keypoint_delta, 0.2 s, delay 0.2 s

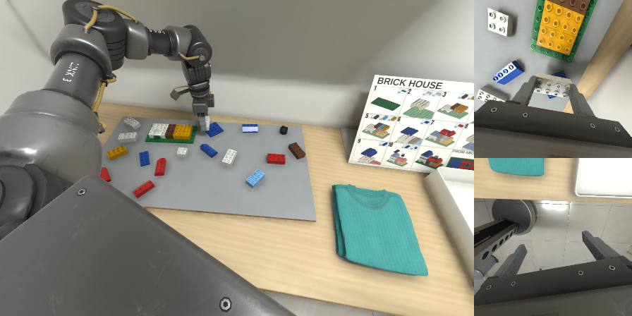R 486 319 -70, 0 100 0, 100 0 10, 110. L -125 532 612, 0 100 0, -2 0 100, 62. Base. Head 32 51. Camera 604, 0 78 63, 100 0 0

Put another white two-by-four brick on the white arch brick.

R501501500 L397495495503500491498500510 B500500500
